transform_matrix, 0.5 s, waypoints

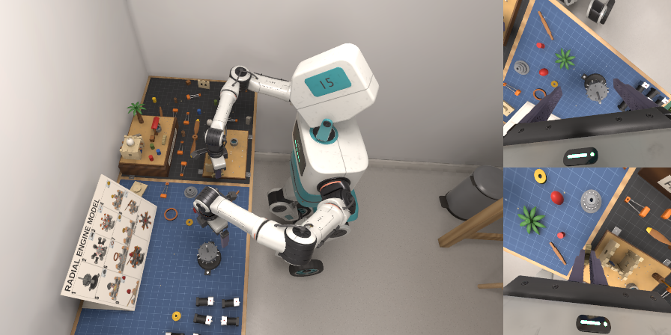R 458 -47 90, 0 1 -100, 23 -97 -1, 12. L 481 241 167, 0 0 -100, -59 81 0, 128. Base. Camera 426 681 1314, -8 -52 -85, -100 9 4
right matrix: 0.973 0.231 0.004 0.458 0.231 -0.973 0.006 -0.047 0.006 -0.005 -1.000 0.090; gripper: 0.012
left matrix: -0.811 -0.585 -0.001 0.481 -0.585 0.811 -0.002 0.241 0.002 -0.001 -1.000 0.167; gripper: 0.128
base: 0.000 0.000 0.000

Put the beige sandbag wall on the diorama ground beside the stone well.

right matrix: 0.690 0.724 0.001 0.400 0.724 -0.690 0.002 -0.117 0.003 -0.001 -1.000 0.114; gripper: 0.008
left matrix: -0.811 -0.585 -0.001 0.481 -0.585 0.811 -0.002 0.240 0.001 -0.001 -1.000 0.167
